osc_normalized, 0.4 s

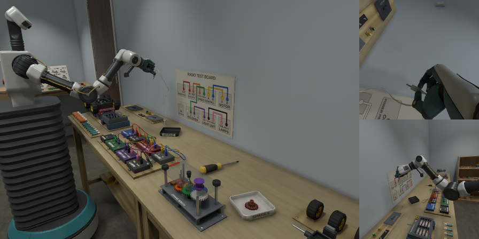R 713 -312 342, 80 -22 -56, 33 94 11, 0, tips 18 35 107, 18 56 109, 6 45 62, -10 44 56, -22 42 51. Base. Camera -7 -1691 533, 52 80 -31, 84 -55 -3

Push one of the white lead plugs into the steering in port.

[-0.396, -0.177, -0.467, -0.024, 0.119, -0.360, 1.00, 0.012, 0.057, -0.050, 0.019, -0.044, -0.050, 0.000, 0.000, 0.000, 0.000, 0.000, 0.000, 0.000, 0.000, 0.000, 0.000, 0.000, 0.000]
